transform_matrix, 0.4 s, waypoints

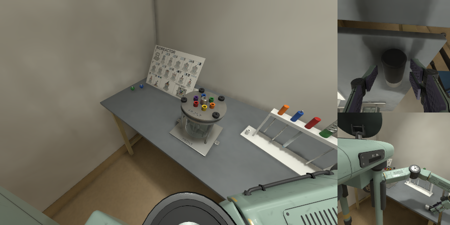R 386 -507 821, 12 55 -82, -97 23 1, 59. Base. Head 22 45. Camera 232 30 1352, 66 26 -70, 37 -93 0
matrix: -0.190 -0.974 0.122 0.386 -0.802 0.226 0.553 -0.507 -0.566 0.007 -0.824 0.821; gripper: 0.059
base: 0.000 0.000 0.000
head: 0.378 0.778

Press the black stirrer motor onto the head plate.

matrix: -0.191 -0.974 0.122 0.386 -0.803 0.226 0.551 -0.506 -0.565 0.008 -0.825 0.809
